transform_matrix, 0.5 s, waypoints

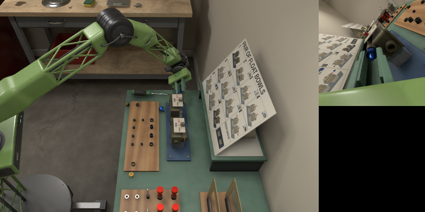R 944 33 991, -28 -96 0, -76 22 -61, 21. Base. Camera 596 -762 1866, 19 64 -75, 96 -28 1
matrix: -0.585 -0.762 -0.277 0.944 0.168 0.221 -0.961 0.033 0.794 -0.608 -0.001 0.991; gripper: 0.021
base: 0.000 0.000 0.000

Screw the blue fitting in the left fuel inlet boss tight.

matrix: -0.953 -0.107 -0.284 0.942 0.282 0.033 -0.959 0.035 0.112 -0.994 -0.002 0.992; gripper: 0.016
